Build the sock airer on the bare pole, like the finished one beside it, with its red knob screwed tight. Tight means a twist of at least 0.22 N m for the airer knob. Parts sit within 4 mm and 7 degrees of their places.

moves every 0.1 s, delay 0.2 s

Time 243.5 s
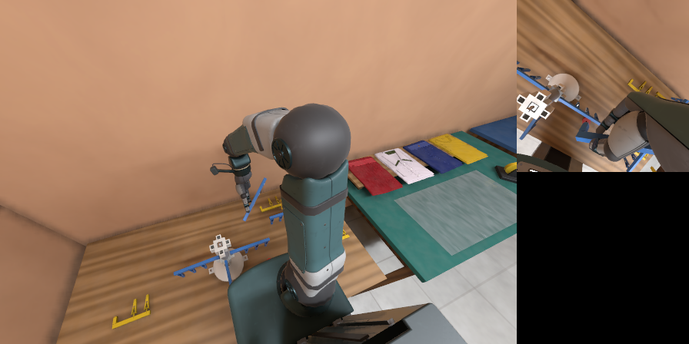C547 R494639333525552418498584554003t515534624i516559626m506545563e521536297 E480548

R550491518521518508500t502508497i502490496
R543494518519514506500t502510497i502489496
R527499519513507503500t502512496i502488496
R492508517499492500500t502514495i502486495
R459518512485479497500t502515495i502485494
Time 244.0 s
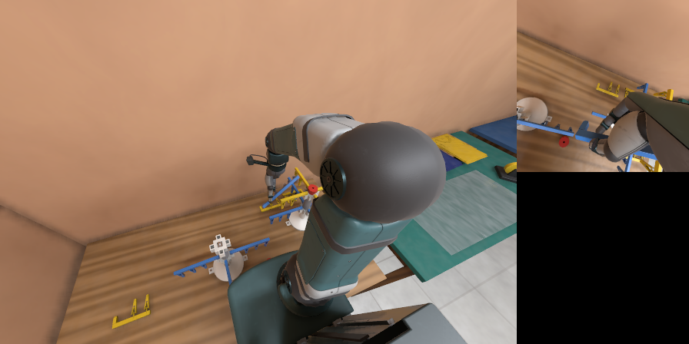C547 R516637344496577436507564577003t516534624i516558625m506545563e533532281 E480548

R441525505478474495500
R438529498477473493500
R440532490478473492500
R443536484479473492500
R447538477479474491500
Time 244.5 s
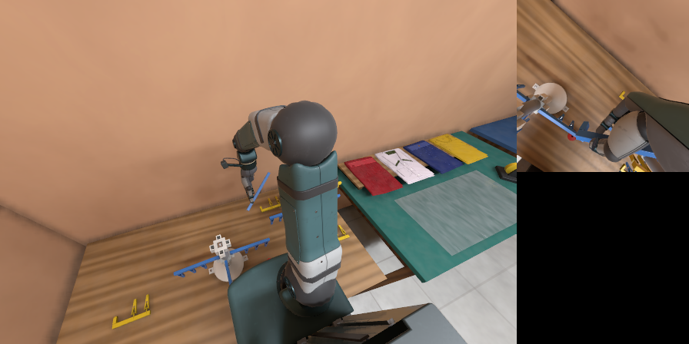C547 R493647345530554421486584553002t516535624i516558625m506545563e520539306 E480548

R452539472480476489500
R458538469482478489500
R465536469485480490500
R476532473488485492500
R485527479491489494500
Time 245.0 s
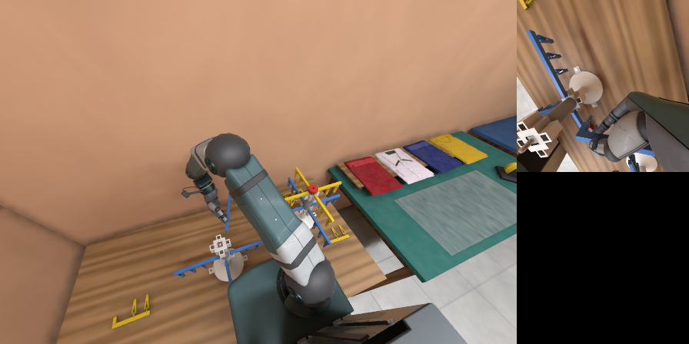C547 R468665331571516431489599512002t516535624i516558625m506545563e487564322 E480548

R493522489495494497500t502512496i502487495
R498517496t501507498i501492498
R501509500500500500500t501505499i501494498
hold
hold
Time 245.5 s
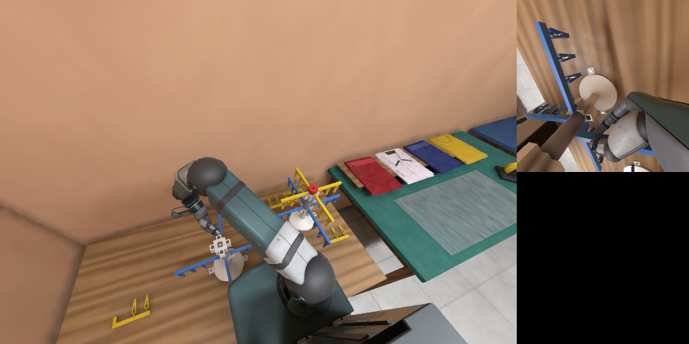C547 R462677324581503441496600501003t516534624i516559625m506545563e472581321 E480548

hold
R500503497504502500500
R499506495507504500500
R501506495506503500500
R503505497
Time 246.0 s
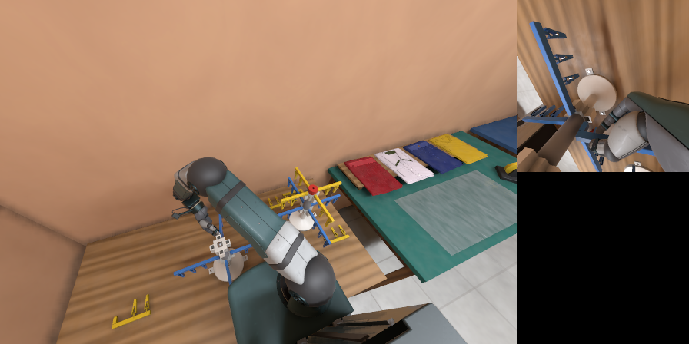C547 R462678323579506439496600504003t515534624i516558625m506545563e472581321 E480548

R504503499501501500500
R503502500
R501502499500500500500
R499502499
R497501499500499500500
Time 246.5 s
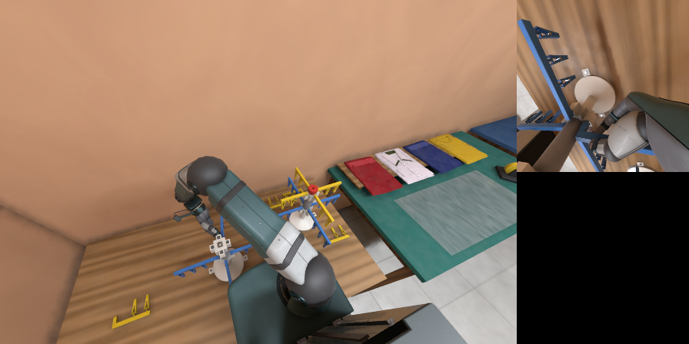C547 R464681322578508437496600508003t515534624i516558625m506545563e473580320 E480548

R497500499
R498501499
hold
R499503500
R500504500t502507498
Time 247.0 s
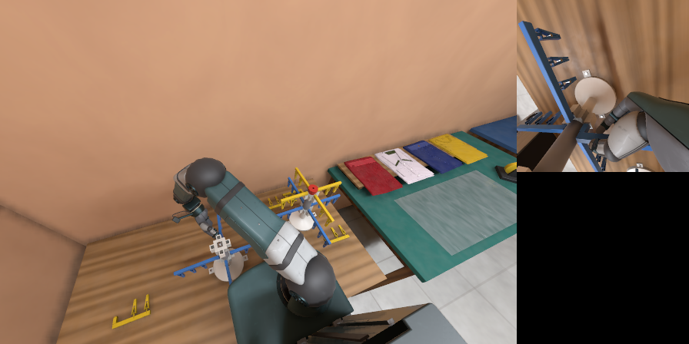C547 R462681322578508438496600508003t515534624i516558625m506545563e472581320 E480548

hold
hold
hold
R499503500
R499506500
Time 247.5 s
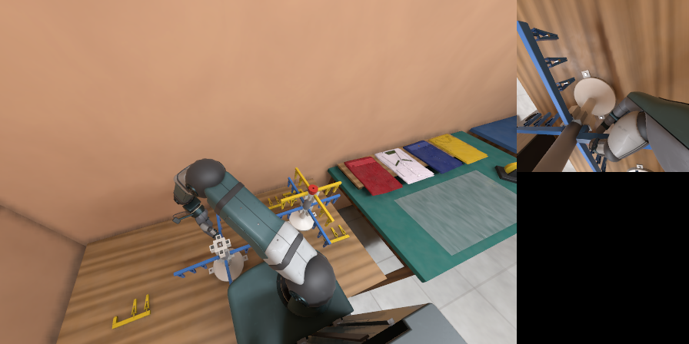C547 R462682322578508438496600508003t516534624i516559625m506545563e471582320 E480548

R499507500
R499506500
R500506500
R500505501
R500503501
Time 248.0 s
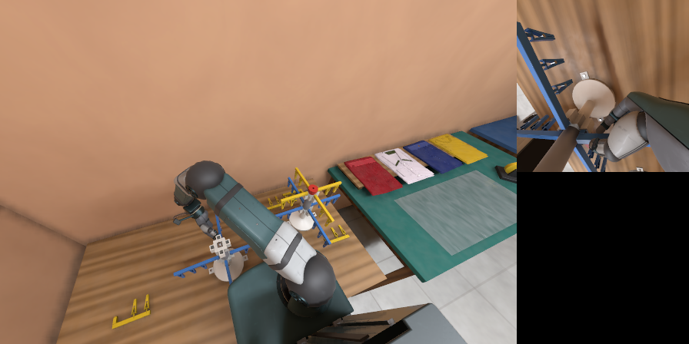C547 R462685322579508439496600508003t516534624i516559625m506545563e471584321 E480548

hold
hold
R499500500
R499500500500500500500t502505499i501495499
Rt500502500i500498500
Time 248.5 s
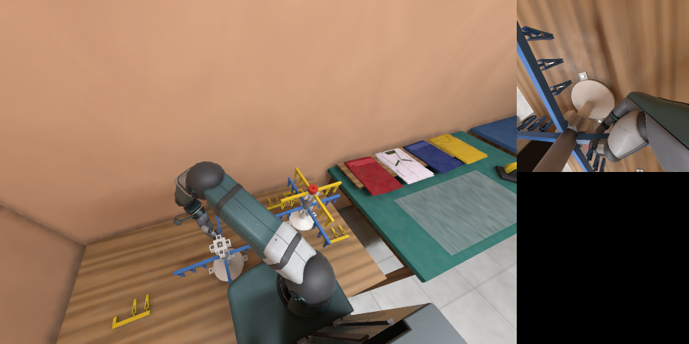C547 R462687322578508438496600508003t516534624i516559625m506545563e470585321 E480548

Rt500499500i500501500
Rt500497500i500503500
Rt500495500i499505500
Rt500493500i499507499m500498503
Rt500495500m500499504
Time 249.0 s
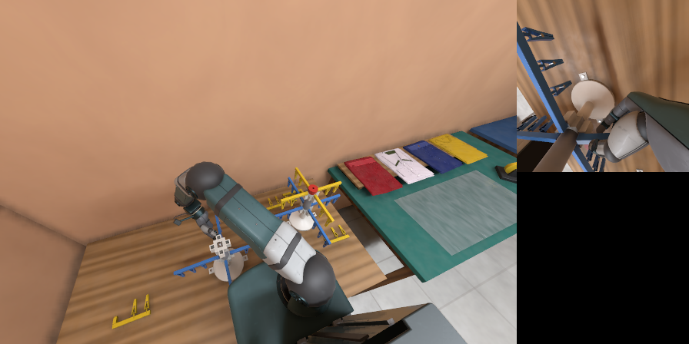C547 R462687322579508439496600508006t515532624i516562626m506545563e470585321 E480548

Ri500503500m500499507
hold
hold
Ri500499500m500500502
Rm500500502
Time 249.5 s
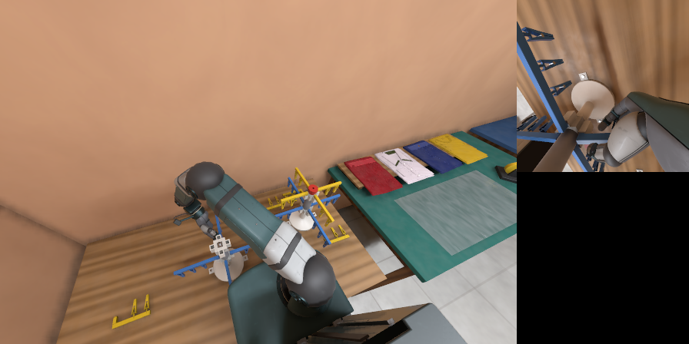C547 R462687322579508439496600508014t515527624i515568626m506543570e470585321 E480548

R499500501m500500502
R494499505m500500502
R488498509m500500502
R482497514501499503500m500500502
R479495517502498507500
R484490511506494517500
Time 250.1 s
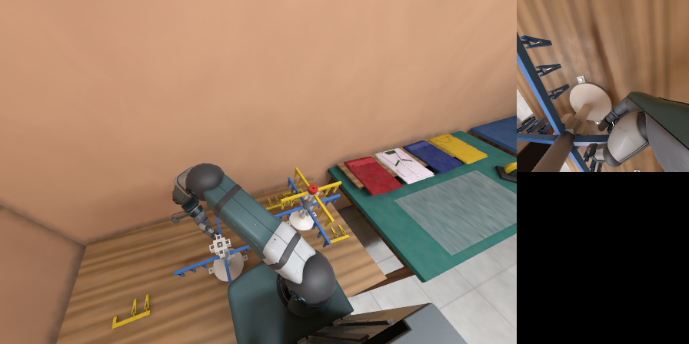C547 R458686325579508439496600508014t515526624i515568625m506543573e470587321 E480548

R492485504510490526500
R499480499512487529500
R504478500513487529500
R513472507515490528500
R525465515515495525500
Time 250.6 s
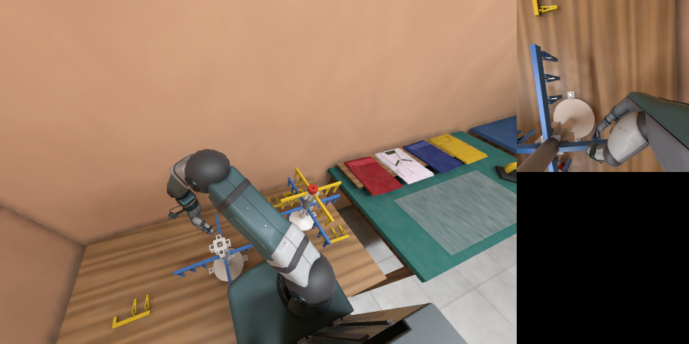C547 R453681329576547456456588518014t515526624i515568625m506543574e476570316 E480548

R538463522512502517500
R547466526508509509500
R551470527503514504500
R554472524501517500500
R554473519499518499500
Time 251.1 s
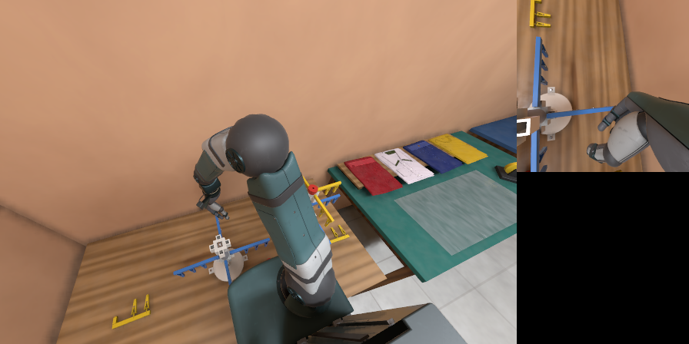C547 R470664340555578469432563537014t515526624i515568625m506543574e503544304 E480548

R553475514499517499500
R547479509499515499500
R540482505499513500500
R531487502499511500500
R523490501499508500500
